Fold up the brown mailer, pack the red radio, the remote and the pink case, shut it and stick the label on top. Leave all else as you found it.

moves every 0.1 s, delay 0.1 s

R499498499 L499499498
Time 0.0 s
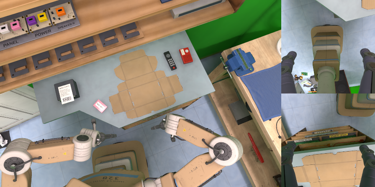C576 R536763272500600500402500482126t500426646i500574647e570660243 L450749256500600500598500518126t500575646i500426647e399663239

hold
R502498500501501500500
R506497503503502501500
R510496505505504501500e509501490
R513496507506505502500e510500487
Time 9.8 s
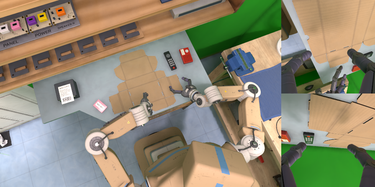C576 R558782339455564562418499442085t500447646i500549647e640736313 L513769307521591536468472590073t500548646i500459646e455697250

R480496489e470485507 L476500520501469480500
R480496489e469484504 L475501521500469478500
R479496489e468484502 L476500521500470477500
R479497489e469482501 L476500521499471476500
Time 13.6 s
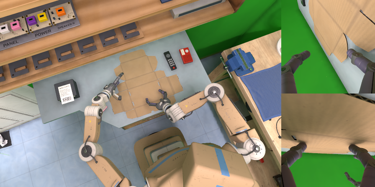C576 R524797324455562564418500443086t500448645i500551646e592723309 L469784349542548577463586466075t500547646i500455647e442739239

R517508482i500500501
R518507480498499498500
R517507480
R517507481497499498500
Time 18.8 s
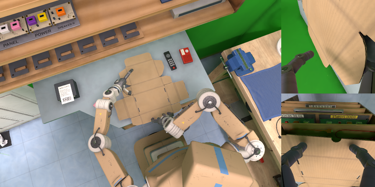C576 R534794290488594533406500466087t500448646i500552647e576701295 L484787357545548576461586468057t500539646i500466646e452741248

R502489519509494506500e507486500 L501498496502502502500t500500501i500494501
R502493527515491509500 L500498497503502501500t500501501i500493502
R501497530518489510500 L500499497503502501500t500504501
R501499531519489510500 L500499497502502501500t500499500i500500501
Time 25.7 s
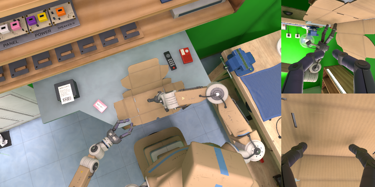C576 R528793321488596524407497463086t500449646i500551647e586704303 L487775275571519568430513570015t500516646i500485646e423730180

R499502502494504497500 L530518455503498505500
R501504500499501499500 L532522460502498505500
R502509500 L535528470502498505500e502523509
R502510500 L538534482502498505500
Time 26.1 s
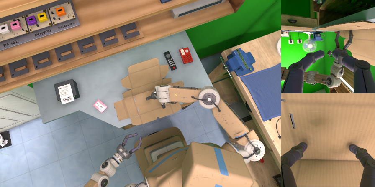C576 R527795322496599513405500468086t500449646i500551647e579707300 L499784256567522571426506567015t500516646i500485646e424731174

R502508500 L540538496502499504500
L541537509501499503500
L541531521
R503507498 L539522528
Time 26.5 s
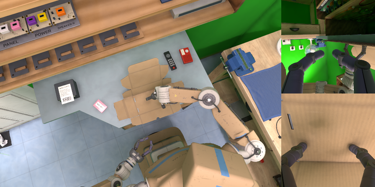C576 R527796322495599513405499468086t500448646i500551646e579708300 L516800253564523573425500566015t500516646i500485646e429752185

R505507493 L534512530
R508507487500499499500 L528504527e517520529
R511507480e506498504 L522501523
R513507477500498499500t500499500 L516499516
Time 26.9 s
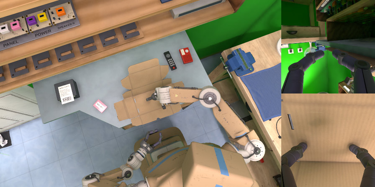C576 R528796321495599514405499468086t500449646i500551646e581707301 L531807266564523573425500566015t500516646i500485646e439767198

R513507475 L508498508
R513507476499498499500
R513507477499498499500
R512507478499498499500 L501499499
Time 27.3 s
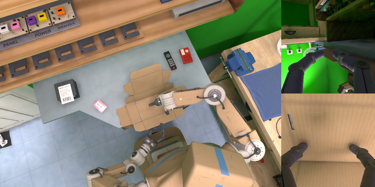C576 R532796312494599514406499466086t500449646i500552646e585705303 L535807271564524573424500566015t500516646i500485646e442770202

R510507482t500498501
R508507487
R505507493499499499500i500498502
R504507496i500497502 Lt500500499
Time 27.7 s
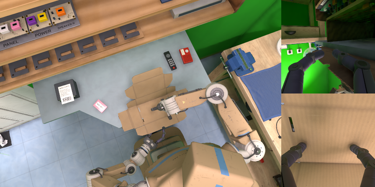C576 R535796306494599514407499464089t500447646i500553646e587705304 L535807271564524573424500565015t500516646i500485646e442770202

Rt500501501
hold
Ri500496501 L502497499t500501500
Rt500501500 L504492496499501500500
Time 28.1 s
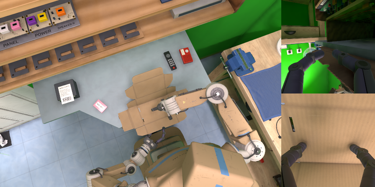C576 R535796306494599514407499464089t500447646i500553647e587704304 L535807271563524574424500565015t500516645i500485646e442770202

L506487495499501501500
Rt500502500i500495501 L505483495498499503500
L504479497496498504500
L503478500495497504500
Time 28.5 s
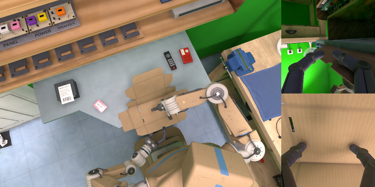C576 R535796305494599513407499464089t500447646i500552647e587704304 L536803269563526573424500565016t500517646i500485646e441769202

Rt500503500i500495501 L501478503495497505500t500500501
L499479506494499506500
L499480509492501506500
Rt500504501i500494501 L498482512491501506500
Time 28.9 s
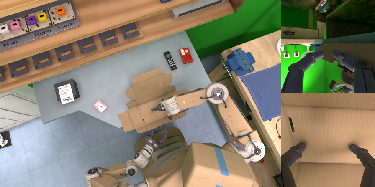C576 R535796305494599513407499463089t500447646i500552647e587705304 L536794270559536573422501563015t500516646i500485646e440768205

L498485513492500506500
L497488513492500506500t500501500
Rt500505501 L496491513493500506500
Ri500493501 L495495515494500505500e499445544
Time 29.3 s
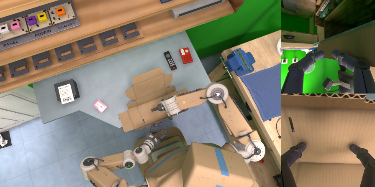C576 R535796305494599513407499463089t500447646i500552646e587705304 L535788275556548567422503563015t500516646i500485646e437755221

L494497516494499505500t500502500
Rt500506500 L494499516495498505500
Ri500492501 L494501516497498505500t500503500
L494503516498498504500t500504501
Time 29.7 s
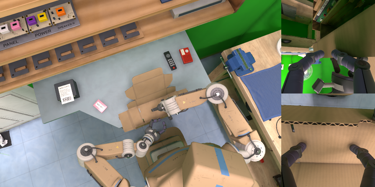C576 R535796305494599513407499463089t500447646i500553646e587704304 L533786281552556565421503561014t500515645i500485646e438735237

L494504516498497504500
Rt500506501i500491501 L494507516498498503500t500506502
Rt500507501 L497505507499502501500t500507502
Ri500490501 L502498487502510497500t500508503
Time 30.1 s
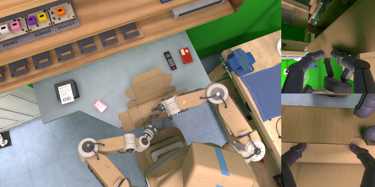C576 R535796305494599513407499463089t500447646i500553646e587705304 L530788287547560564419501559012t500513644i500485646e441729241

L507497469506517492500
L509506461511520488500t500505502
Rt500507501i500489502 L505511466510516488500e484533451
Rt500508501 L496508475497508490500t500501500
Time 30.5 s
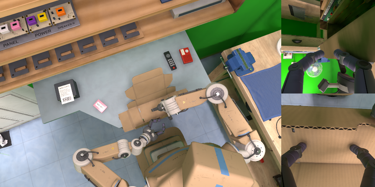C576 R535796305494599513407500464089t500447646i500553646e587704304 L534788276566549556434502575019t500520647i500485646e432740226

L489503482482501491500t500499499
Ri500489501 L482501484472497491500t500498499
L476501485468494491500t500497499
Rt500508500i500488501 L473503488468490493500
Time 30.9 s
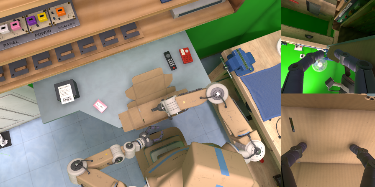C576 R535796305494599513407499464088t500448646i500553647e587704304 L529790267576548544439527575019t500520647i500485646e427737217

L471504491469487494500t500498500
Ri500488501 L470504493470484495500t500498500e493480485
L471504494471482496500
L471504494473480497500
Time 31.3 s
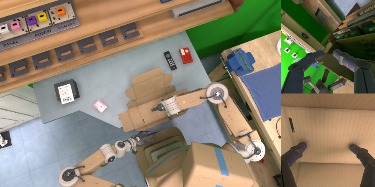C576 R535796305494599513407499464088t500448646i500552646e587704304 L516792262574558534433562541016t500517646i500485646e423727209

Ri500487501 L472503495475481498500
Rt500509501 L475502497477484498500
L480502499480487498500
L486501503484490499500
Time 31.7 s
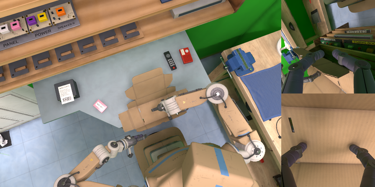C576 R535796305494599513407499464087t500448646i500552646e587704304 L504794260568567530431572496015t500516646i500485646e421723203

Ri500487501 L491500505488493499500
L496499503494496500500
Ri500486501
hold
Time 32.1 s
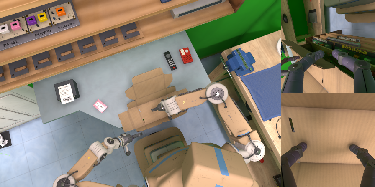C576 R535796305494599513407499464087t500448646i500552646e587704304 L499795261566571525434571475015t500516646i500485646e422721204

hold
L502499500
L502499501
Ri500485501 L498496512
L494492526
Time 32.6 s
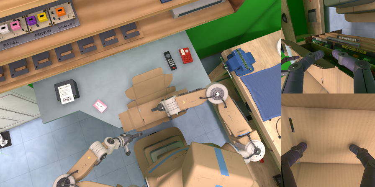C576 R535796305494599513407499464087t500448646i500552646e587704304 L499795261566571525434571475015t500516646i500485646e422721204

L495493532e505494523
Rt500509500 L500496530e506496525
L506498527501501500500i500499501e507498526
L510499525501502500500
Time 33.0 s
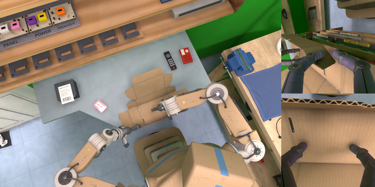C576 R535796305494599513407499464087t500448646i500552646e587704304 L497792273566571525434571475015t500516646i500485646e424719213

Rt500508500i500484501 L515499521502504501500
L519499517504507502500
L521499512505508502500i500498500
L523499506505508502500
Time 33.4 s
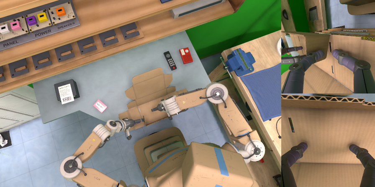C576 R535796305494599513407499464086t500449646i500552647e587704304 L503792283567571522432571482015t500516646i500485647e428719224

Rt500507501 L525499499505508502500
L525499494505508501500
Ri500484501 L523499488504506501500i500498501
L521498484503504501500i500498501e503500505
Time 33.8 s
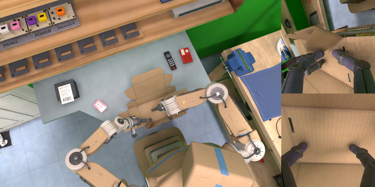C576 R535796305494599513407499464086t500449646i500552647e587704304 L513793284568571519429570497015t500516646i500485646e432719231

Rt500506500i500484500 L506498495501501500500e501497502
L487499511498498499500i500499500
L475499514496494499500i500501500
Ri500485501 L473499508495491499500
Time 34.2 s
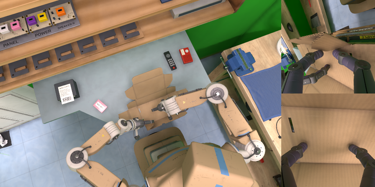C576 R535796305494599513407499464084t500449646i500550646e587704304 L514792283568570519428570499018t500517646i500483647e432719232

Rt500506501i500486501 L473499499495490499500
L476499492495490498500
L484499492496493499500
Ri500487501 L495499496
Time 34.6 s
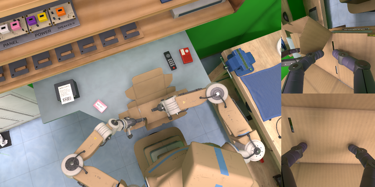C576 R535796305494599513407499464084t500449646i500549646e587704304 L502792283567570523432571483016t500517646i500484647e428719224

hold
Ri500488501
hold
Ri500488501
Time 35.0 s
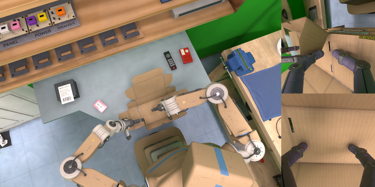C576 R535796305494599513407499464084t500449646i500550646e587704304 L501792282567571523432571481016t500517646i500484647e427719222

hold
Rt500505500i500489501 L502498499
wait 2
L481499506500499500500
Rt500505501i500490502 L461499512
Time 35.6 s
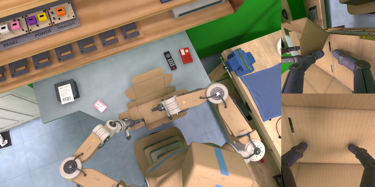C576 R535796305494599513407499464084t500449646i500550646e587704304 L500792282567571523432571481016t500517646i500484647e427719222

L455499514499498499500
Rt500504501 L456500516
Ri500491501 L462499525499498500500e505495515
L472499534
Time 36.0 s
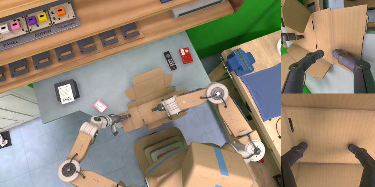C576 R535796305494599513407499464084t500449646i500549647e587704304 L480792290567570524434571478016t500517646i500484647e426718219

L481500542500498501500
Ri500492501 L491502543499498501500
L508504533499498500500
Rt500504500 L522506519500498500500
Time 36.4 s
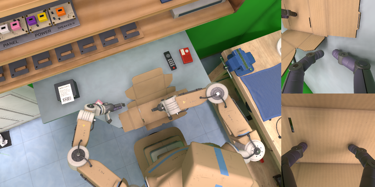C576 R535796305494599513407499464084t500449646i500549647e587704304 L472793307567570524434571476016t500517646i500484647e433718234

Ri500493501 L523500493
L519493473
L518493470
Rt500503501i500493501 L520497476
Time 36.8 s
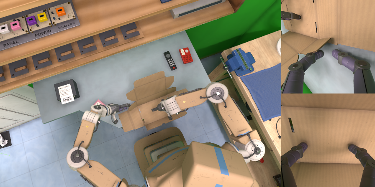C576 R535796305494599513407499464084t500449646i500550647e587704304 L481793303566570526434571475016t500516646i500484647e433719232

Ri500494501 L523499483499498500500e495500491
L525499488499496500500i500500499e497500495
Rt500503500 L526498493498493499500e499503497
Ri500495501 L526499498497490498500e501504501
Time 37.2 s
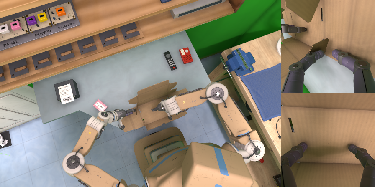C576 R535796305494599513407499464084t500449646i500550647e587704304 L491793297565571528436571471015t500516646i500485646e429719227

Rt500502500 L525499504496489498500i500498500e504506507
L522499509496489498500e506506510
L520499514496489498500i500498501
Ri500495501 L516499518496489498500i500498501
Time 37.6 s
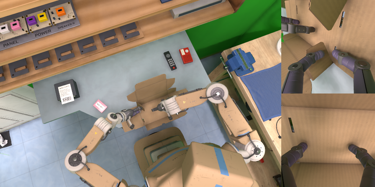C576 R535796305494599513407499464084t500449646i500550647e587704304 L500793299562570535444571456015t500516646i500485646e431721229

L511498522497491498500
Ri500496501 L505499520498494499500i500498501
Rt500501501 L501499501500500500500i500498501
L496499480502505501500i500498501
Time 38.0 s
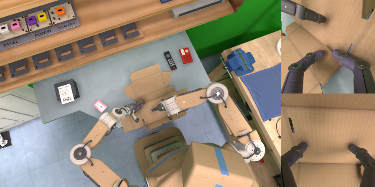C576 R535796305494599513407499464084t500449646i500550647e587704304 L504793308560571538451570447016t500516646i500484646e435723236

Ri500496501 L489499474504509502500
Rt500500501 L484499478505512503500
Ri500497501 L479499485505513503500
L478499491504513502500i500501500
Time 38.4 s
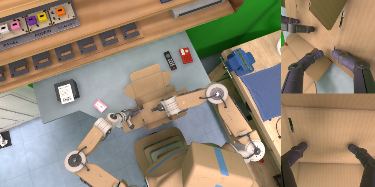C576 R535796305494599513407499464084t500449646i500550646e587704304 L498793298563570534442571460017t500516646i500483647e430722229

Rt500499500 L485498495502508501500
Ri500498501 L494498495
L498498494498498499500
L499498494495494495500
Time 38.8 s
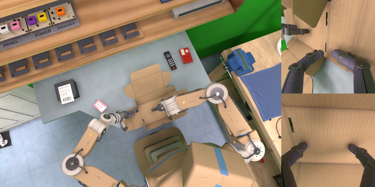C576 R535796305494599513407499464084t500449646i500550646e587704304 L492793295565570530438571467016t500516646i500484647e428721225

Rt500499500i500499501 L498498494488487489500e496506492
L497498494481480483500e495510490
L497498493478478480500e495513487
L498498493477478479500e496514486
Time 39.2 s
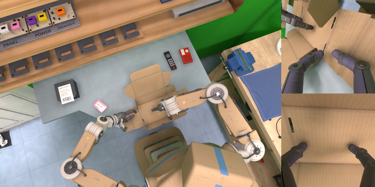C576 R535796305494599513407499464085t500449646i500550646e587705304 L491792292571563531463571440016t500516646i500484647e427723221

Rt500498500i500500501 L498498493477480480500
L497499493476482480500
L497499493475482479500
L497499493474483479500
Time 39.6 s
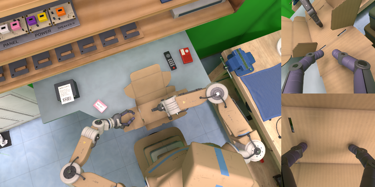C576 R535796305494599513407499464085t500449646i500550646e587704304 L489792289579551533505548412016t500516646i500484647e425729215

L499498494477486482500
Ri500501502 L499498495480489484500
L499499496484491487500
Rt500497501 L500499497487494490500
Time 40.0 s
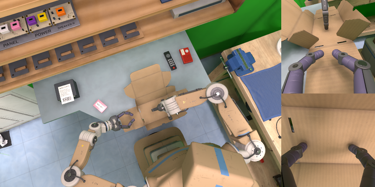C576 R535796305494599513407499464085t500449646i500550647e587704304 L488791287585540534532511406016t500516646i500484647e425734211

L500499498493497494500
Ri500502501 L501499499
hold
hold
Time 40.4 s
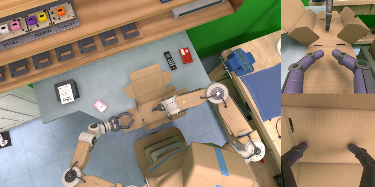C576 R535796305494599513407499464084t500449646i500550647e587704305 L488791287586537534537501407016t500516646i500484647e425736209

Ri500503500 Lt500501500
Lt500513503i500487503
Rt500496500 Lt500544503i500458503
Ri500503500 Lt500566492i500435493
Lt500566479i500430480
Ri500504500 Lt500544478i500449478
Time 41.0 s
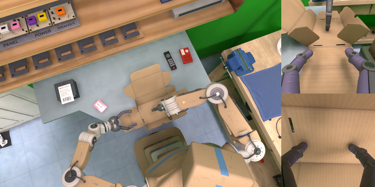C576 R535796305494599513407499464085t500449646i500550647e587704304 L488791287586537534537501407092t500557650i500448651e425736209

Rt500496499 Lt500522485
Li500490492
Ri500504501
Rt500495500i500504501 Lt500501498
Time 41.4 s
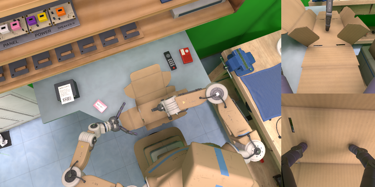C576 R535796305494599513407499464085t500449646i500550646e587704304 L488791287586537534537501407126t500601628i500398630e425736209

L503499500
L509500502
Ri500505501 L517501505
L525502507e504504513
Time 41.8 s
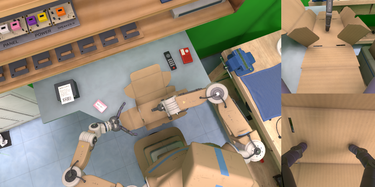C576 R535796305494599513407499464085t500449646i500550646e587704304 L489791287586537534537501407126t500602626i500398629e425737210

L529503509
L529505509
Ri500505501 L527506508
Rt500495501 L522505507
